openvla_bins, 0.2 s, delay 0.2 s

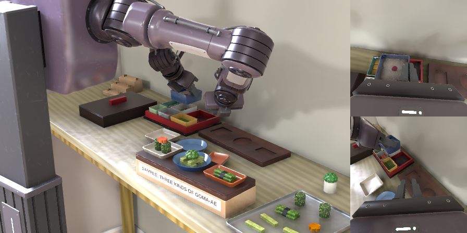R 137 -18 1743, -5 30 95, 100 -5 7, 17. L 65 -83 1912, 52 47 72, 66 31 -68, 2. Base. Camera 733, -3 -93 -36

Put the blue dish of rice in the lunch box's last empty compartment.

128 128 128 128 128 128 39 137 139 127 128 130 128 0 128 128 128
